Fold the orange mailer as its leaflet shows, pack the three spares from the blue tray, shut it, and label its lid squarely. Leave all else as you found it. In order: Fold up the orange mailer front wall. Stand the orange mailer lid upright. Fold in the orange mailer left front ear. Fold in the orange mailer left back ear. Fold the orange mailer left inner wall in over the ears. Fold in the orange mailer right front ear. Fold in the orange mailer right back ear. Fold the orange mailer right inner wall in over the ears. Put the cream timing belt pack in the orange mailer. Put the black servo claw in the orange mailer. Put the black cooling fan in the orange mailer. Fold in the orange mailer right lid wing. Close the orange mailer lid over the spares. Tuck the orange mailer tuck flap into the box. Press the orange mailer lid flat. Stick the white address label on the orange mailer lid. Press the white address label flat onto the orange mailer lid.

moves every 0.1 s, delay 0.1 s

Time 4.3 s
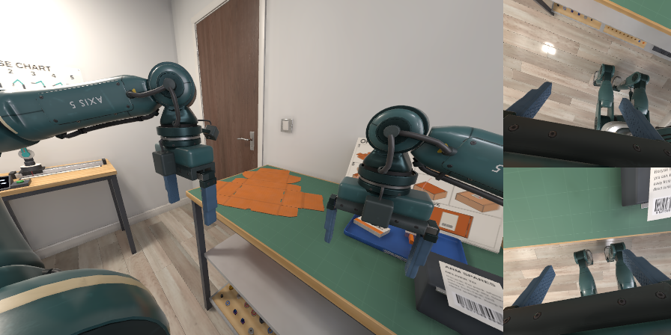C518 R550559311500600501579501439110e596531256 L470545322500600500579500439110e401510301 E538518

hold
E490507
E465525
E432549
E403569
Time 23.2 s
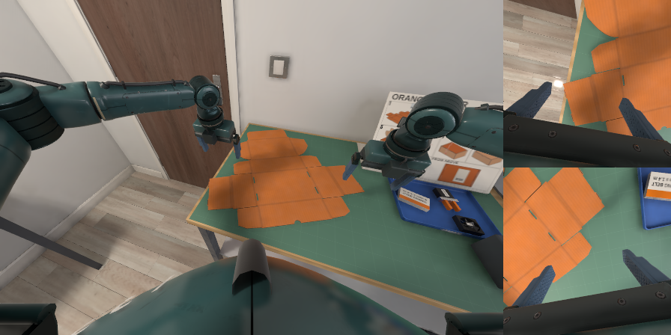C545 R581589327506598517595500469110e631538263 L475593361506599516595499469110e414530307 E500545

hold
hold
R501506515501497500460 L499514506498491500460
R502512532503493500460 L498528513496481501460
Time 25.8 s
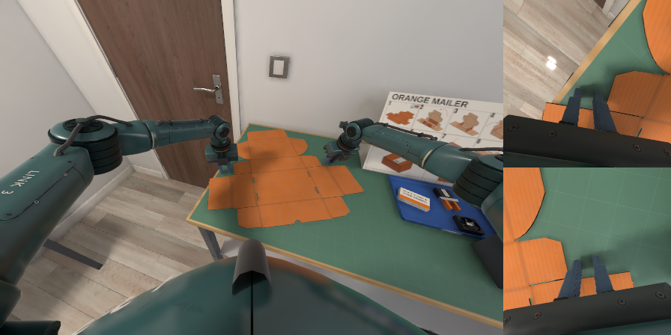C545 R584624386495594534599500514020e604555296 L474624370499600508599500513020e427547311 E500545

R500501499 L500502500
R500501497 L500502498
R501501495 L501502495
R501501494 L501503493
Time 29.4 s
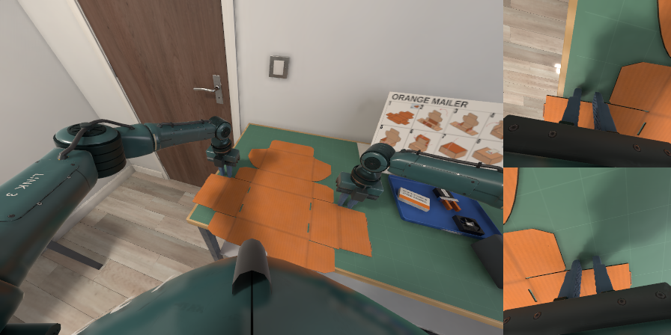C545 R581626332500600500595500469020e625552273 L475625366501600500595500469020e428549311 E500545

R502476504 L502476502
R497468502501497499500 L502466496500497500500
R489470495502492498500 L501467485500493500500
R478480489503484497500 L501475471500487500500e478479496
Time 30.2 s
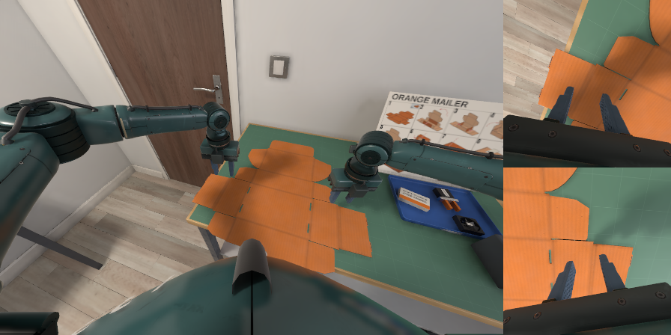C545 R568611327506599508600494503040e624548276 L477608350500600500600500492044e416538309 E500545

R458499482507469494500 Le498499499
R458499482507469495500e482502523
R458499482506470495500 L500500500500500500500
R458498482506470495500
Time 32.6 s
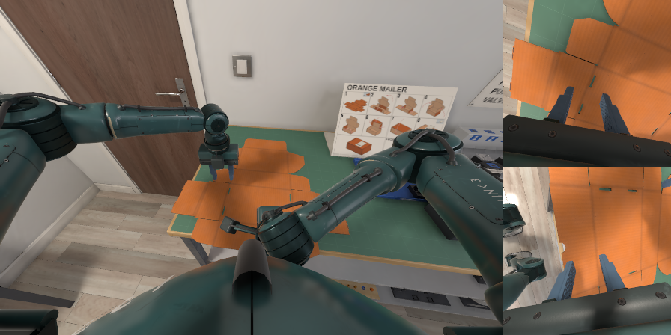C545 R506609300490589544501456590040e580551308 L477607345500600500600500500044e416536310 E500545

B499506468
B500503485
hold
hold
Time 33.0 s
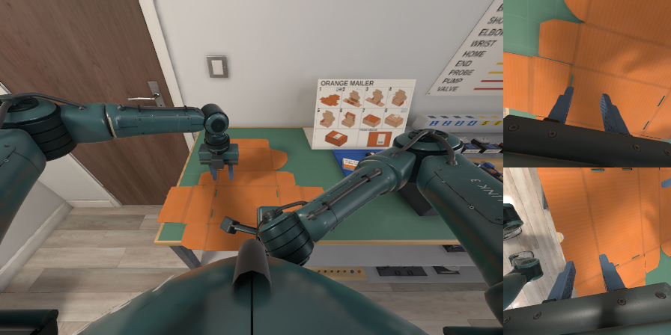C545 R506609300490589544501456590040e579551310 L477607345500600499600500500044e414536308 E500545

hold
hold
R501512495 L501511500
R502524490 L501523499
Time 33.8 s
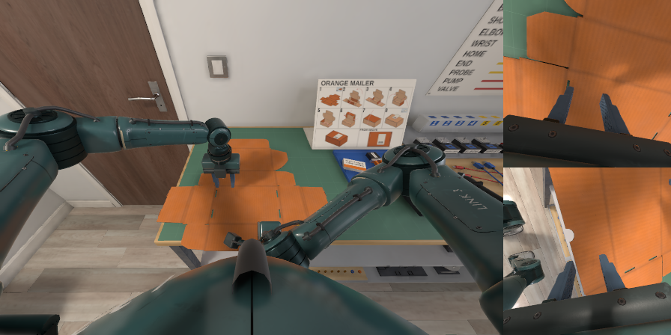C545 R507622298490589544501456590040e578560308 L477618345500600499600500500044e416542308 E500545

R500499509499500500500 L500517500
R500484510 L500517499
R500475512498500500500e506478504 L500510500
R499471516498500500500 Le501500500
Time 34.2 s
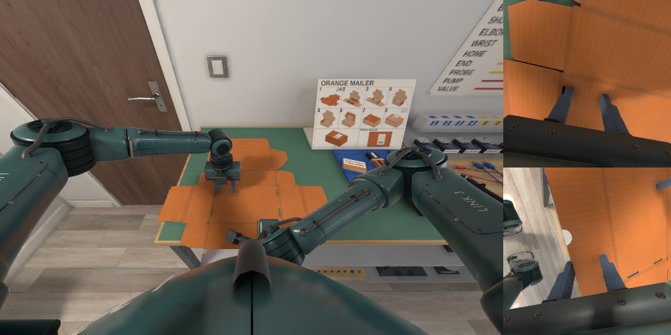C545 R507624301490590543500457590040e580559308 L477625345500600499600500500043e417546309 E500545

R498471522499500501500
R498474527499500501500
R499480532499501500500
R499487535499501500500
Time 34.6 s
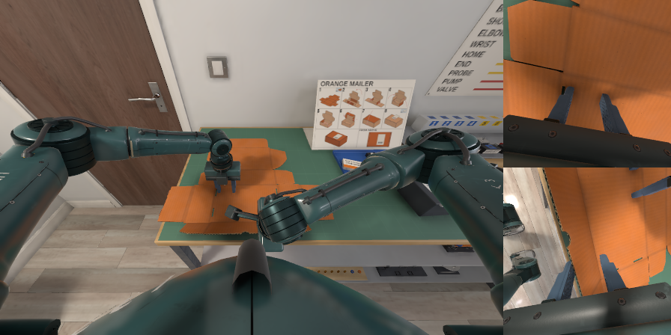C544 R507612309490591539500460592041e584549309 L478625346500600501600500501043e417546309 E500545

R500495537501500501500
R500501537
R500509535503501500500
R500517531
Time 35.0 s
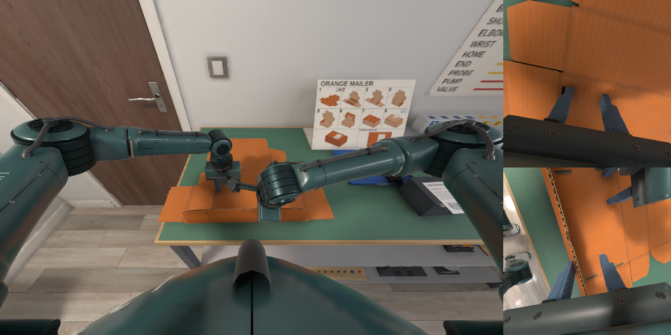C544 R507609323489592539500461592040e587546308 L478625346500600501600500501043e417546309 E500545

R500521524498500500500
R500522517494500500500
R500524512492500500500
R500528512491500500500
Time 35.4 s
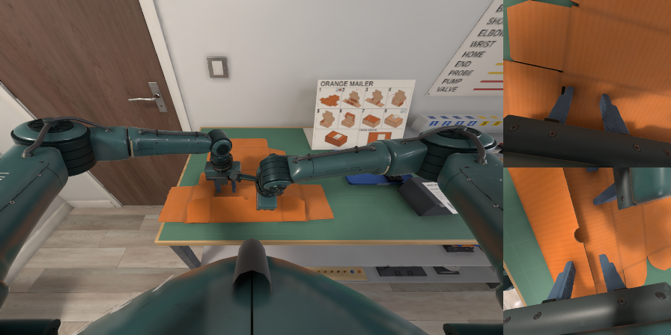C544 R507615333490593536501464593040e586549308 L477625347500600501600500501043e417546309 E500545

R501526510494500500500
R501523508
hold
hold
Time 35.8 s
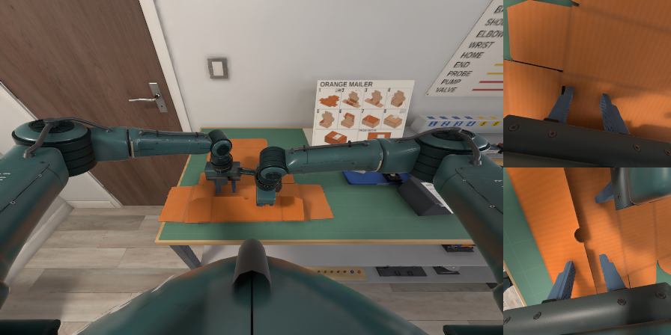C544 R507617335490596526500474596040e585550309 L478625347500600501600500501044e417546310 E500545

hold
hold
hold
hold
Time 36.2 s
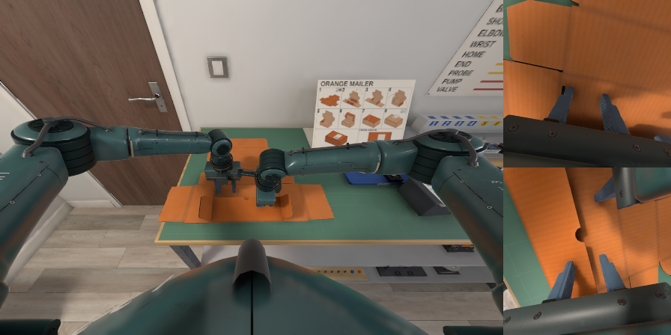C544 R507619335490596527500473596040e585551308 L478625347500600501600500501044e417546309 E500545

L499508498
hold
hold
hold
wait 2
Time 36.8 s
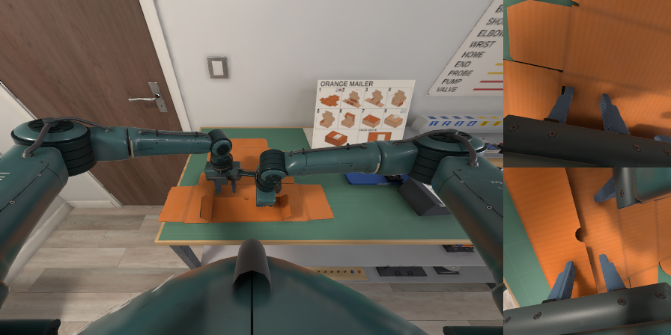C544 R507619335490596527500473596040e585551308 L478625347500600501600500501044e417546309 E500545

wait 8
R501510502502500500500
R501500497506500500500e501497500
R501488491511500500500
R501479483511500500500
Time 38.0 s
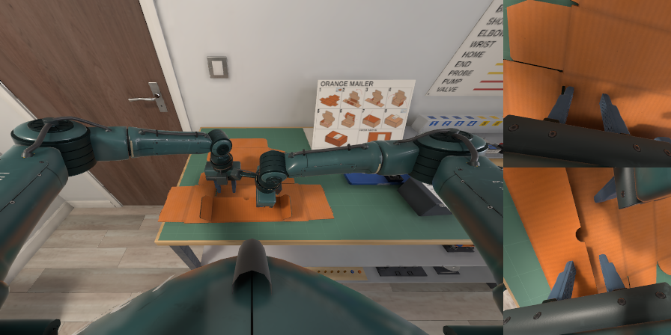C544 R507618334490595531500469595039e585550308 L478625346500600501600500501044e417546309 E500545

R500477477
R499485471494501498500
R500495467483502495500
R500504470477502493500
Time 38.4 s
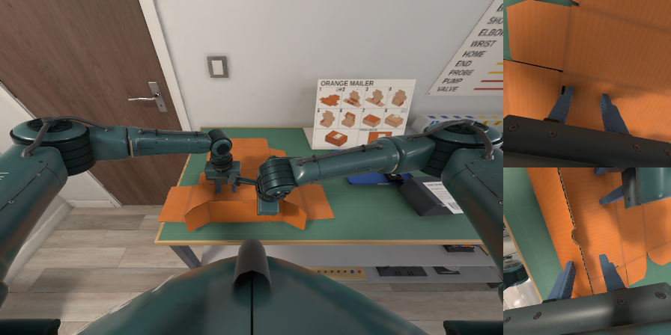C544 R507610324491593536500464593040e586546308 L478625346500600500600500501044e417546309 E500545

R500512477477501493500
R499520488484500496500
R500524497492500499500
R500517501497500500500e498506500
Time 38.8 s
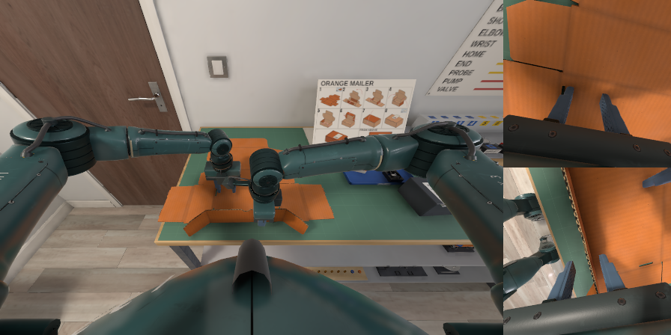C545 R507614314500600507500493600040e582549309 L478625346500600500600500501044e417546309 E500545

R500506501
hold
hold
hold
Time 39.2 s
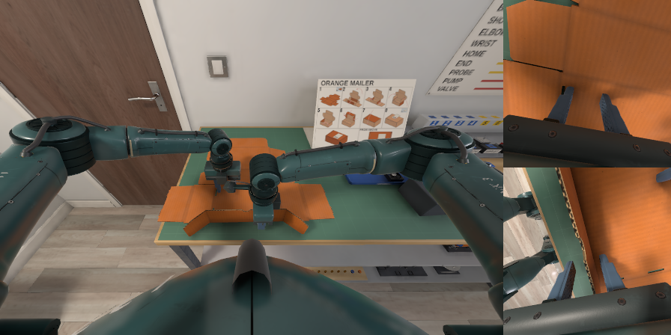C545 R507618314500600504500496600040e581550309 L478624346500600500600500501044e417545309 E500545

hold
R500501502
hold
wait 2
R500501503499500500460
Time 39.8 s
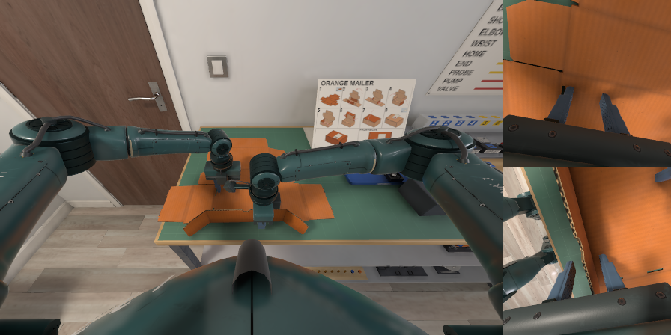C545 R507618315500600504500496600040e581550309 L478624346500600500600500501044e417545309 E500545

R501501505499499500500
R501501505500498500500
R501500505
hold
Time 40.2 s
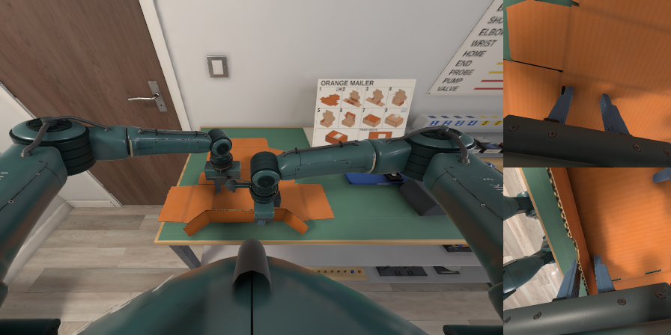C545 R507618316500600504499496600018e581550309 L478624346500600500600500501044e417545309 E500545

hold
hold
L499492499499500501503
L498474501499499500500
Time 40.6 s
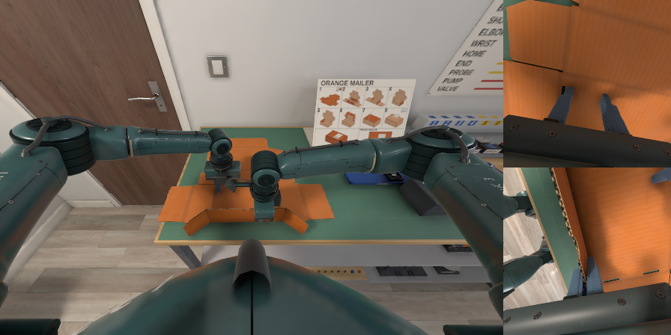C544 R507618317500600504498496600003e581550309 L478624346500600500600500501044e417545309 E500545

L493455505498497495500e484478495
R500498499 L485448506496495489500
R500484496 L476454509493492480500
R500468494 L468464510491490473500
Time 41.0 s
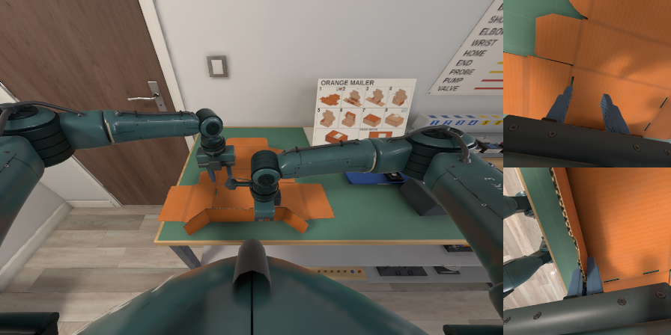C545 R507618317500600504499496600003e581549309 L474608347508600497600492505047e410538306 E500545

R499457492499500500500 L463469510490490470500
R500453491 L463469510490490469500
R501452491 L464469511490489469500
R500453491499500500500e500472500 L466472511490489470500e483511484
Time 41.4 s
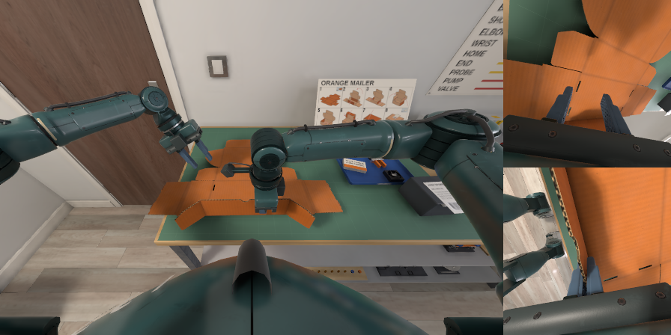C545 R507603314500600503499497600003e583541309 L461594351545589489588458521047e392542294 E500545

R500453491 L473482510490490470500
R500452491 L481494509490490470500
R500452492499500500500 L490509508490489470500e503538494
R500453492 L496518507490489470500e510549494
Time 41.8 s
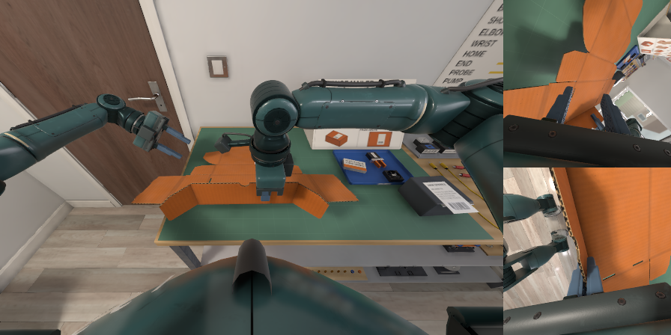C545 R508579309500600502499498600003e583529309 L447584356585552488551426543047e388550289 E500545

R500453491 L499526505489490470500e518553495
R500453491499499499500 L501531505490490472500e525551497
R500456492e497467491 L503534503494493481500e528541500
R500463493e499467489 L504534501497497491500e527527504
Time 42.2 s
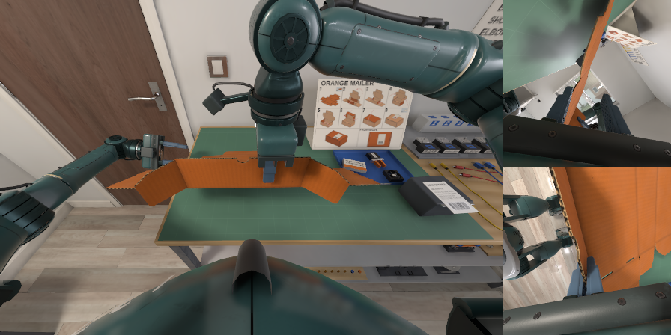C545 R508558305501600501498499600003e581518307 L446594359600508499508420560047e395572287 E500545

R500478496e500482493 L504522499499499497500
R500493499
hold
hold
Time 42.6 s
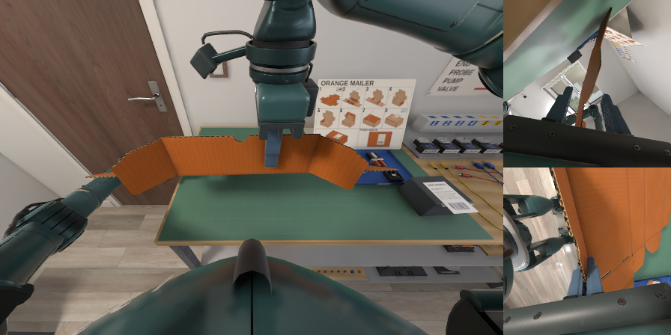C545 R508547303501600500498500600003e581509304 L447603359600500502499422562047e402579288 E500545

hold
L515500501e504507497
L531500501e507514495
L538501501e510516495
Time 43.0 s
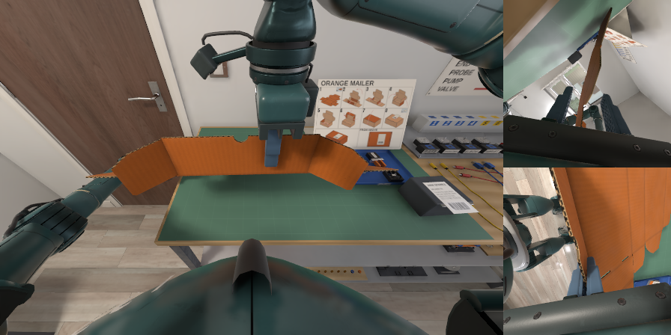C545 R508548303501600500498500600003e581510304 L449603359600500502499422562047e403580287 E500545

L537500501
L536500501
L532500501
L520500500
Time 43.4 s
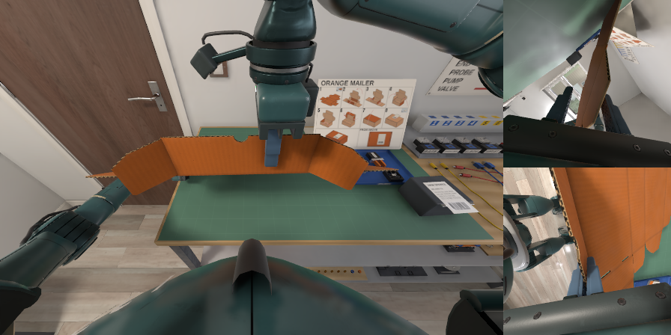C545 R508547303501600500498500600003e581510304 L466603360600500502499422562047e407586286 E500545

L507500500
L500500500
hold
hold
hold
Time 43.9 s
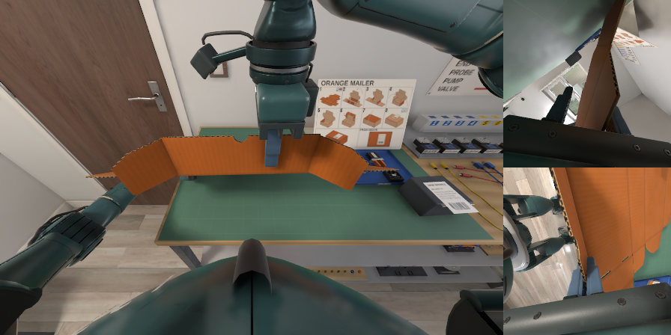C545 R508547303501600500498500600003e581509304 L471603360600500502499422562047e408587286 E500545

L500500500500500500460
L500500500500500500460
L500500500500500500460
L500500500500500500463
hold
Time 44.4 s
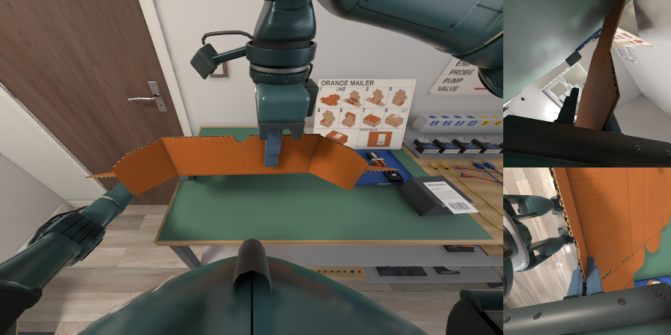C545 R508547303501600500498500600003e581509304 L471603360600500502499422562028e408587286 E500545

hold
R500500500500501501500
hold
hold
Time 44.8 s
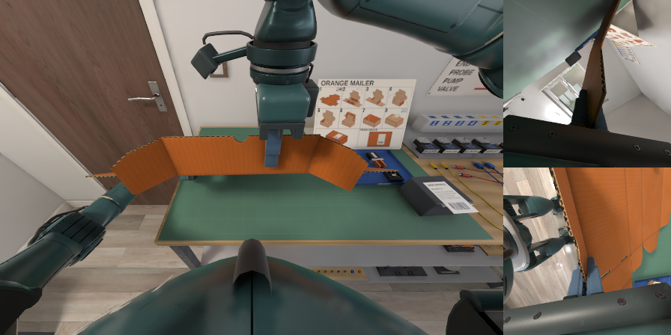C545 R508548303500600500498500600003e581510304 L471603360600500502499421562003e408587286 E500545

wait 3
R500500500 L500500500500500500500
R500502499 L500500500501500500500
R500505497 L500499501504500500500
R500509494501500500500 L500497503508500500500
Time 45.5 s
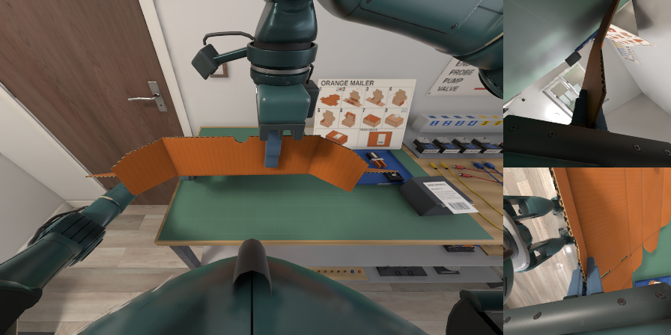C545 R508548302500600500498500600003e581510304 L471603360600500502499421561003e408587286 E500545

R500513492 L500495504512500500500
R500516491 L500493505515501500500
R499519491 L499490505518501501500
R499522491501500500500 L499488505521501501500
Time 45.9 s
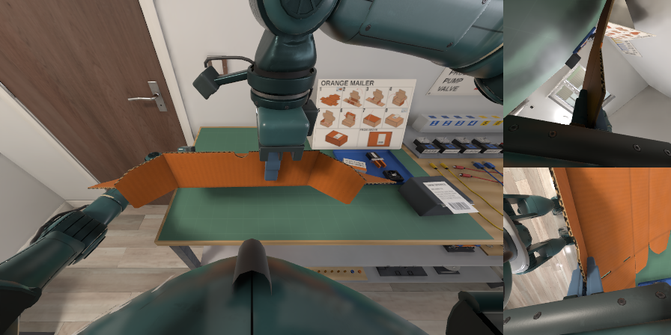C545 R508553299500600501498499600003e582512305 L470601362600500502499412547003e410586287 E500545

R498525492 L499485505524501500500
R498528494502501500500 L500483504527501500500e499494504
R498530497 L500481503529501500500
R497531502 L500480502529502500500
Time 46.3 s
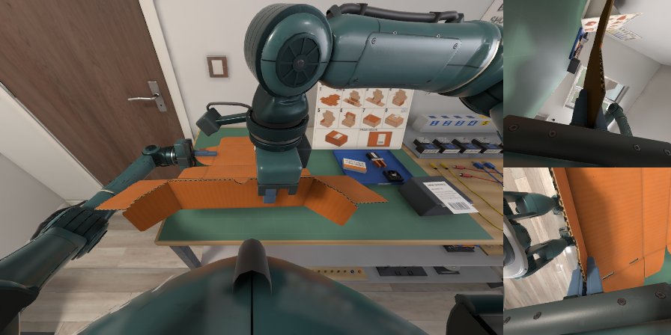C545 R507564295501600501498499600003e581516306 L469596365600501503500401513003e409585289 E500545

R496533506503501501500e497512504 L500479500530502500500
R496534510504501501500 L501480498531503501500
R496534515 L501482495531503501500
R496534519504501500500 L501484494530503501500
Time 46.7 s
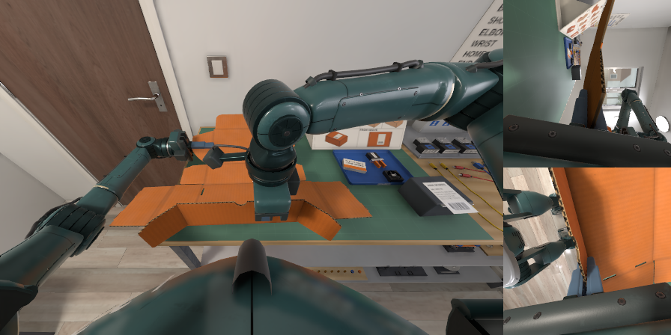C545 R507579295500600501498499600003e581523308 L468587367600501504502405468003e409583289 E500545

R496533521504501500500 L501487493529503501500
R496533522 L500490492528502501500
R496532523503501500500 L499494491526502501500e495502495
R496530524503501500500 L499498491524502501500e495503495
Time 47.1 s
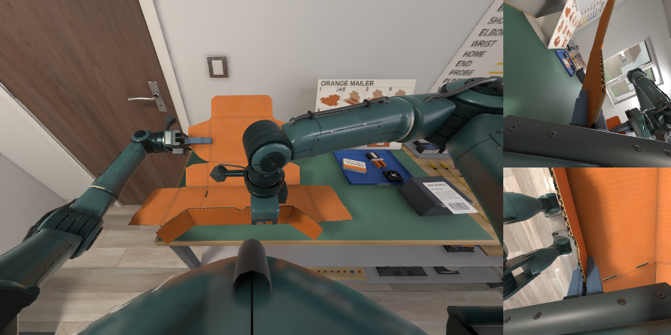C545 R505594303500600503498497600003e580532310 L467581365600500504503430429003e408585288 E500545

R496527524 L499501491522502501500e497505494
R497525524503500500500 L500503491519501501500e498505494
R497523522 L500506492516501501500
R497520520 L500506492514501501500
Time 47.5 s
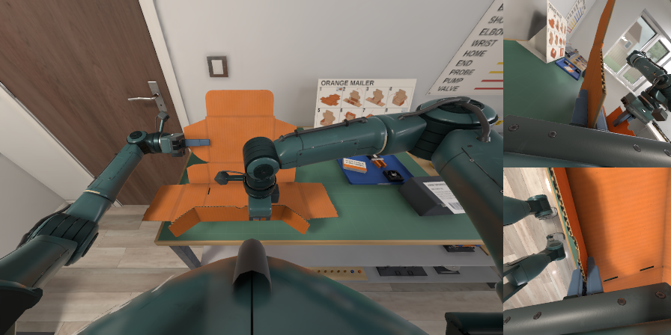C545 R504607312499600505498495600003e579539311 L466581362600500503503459409003e406586285 E500545

R497516518502501499500 L500507493512502500500
R498512515503501499500 L500507494509501500500
R498509511 L501507495505501501500
R498505509 L501505496502501501500
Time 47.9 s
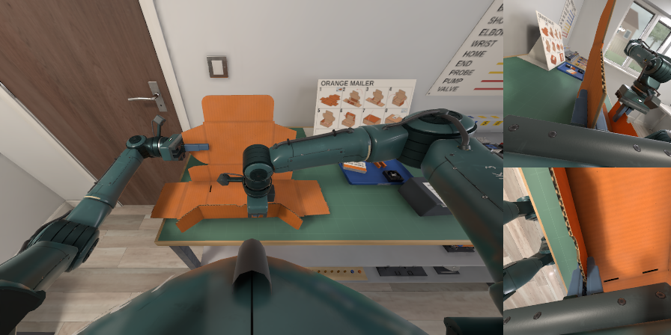C545 R503615318500600506498494600003e577543311 L466583360600500503503480402003e406588283 E500545

R499504507 L502506496500501501500
R500507504e496499501 L502509497
R500506502 L502511498498501500500
L502511498
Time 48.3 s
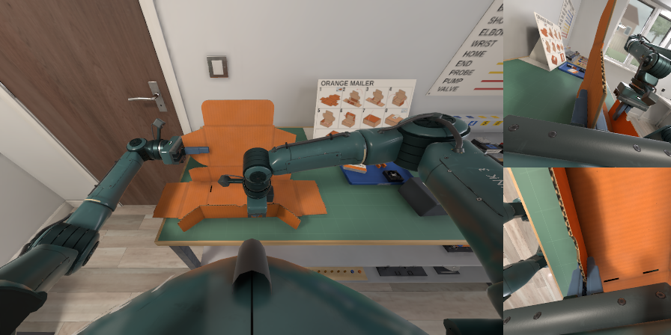C545 R503618320499600506498494600003e576544311 L466586359600500503503484401003e407589282 E500545

L503511498
L503513498
L503514498497501501500
hold
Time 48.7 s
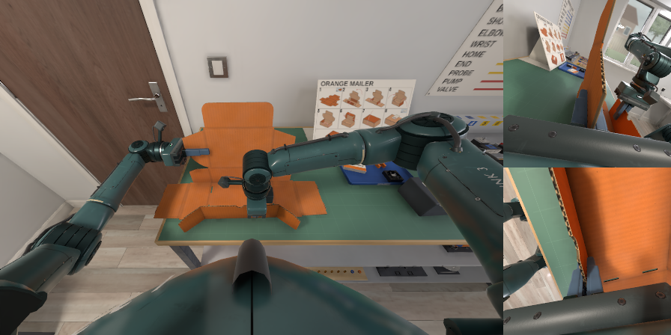C544 R503619320500600507498493600003e576544312 L465587359600500503503485401003e407590283 E500545

hold
R499501503500500500531
hold
R500501502
hold
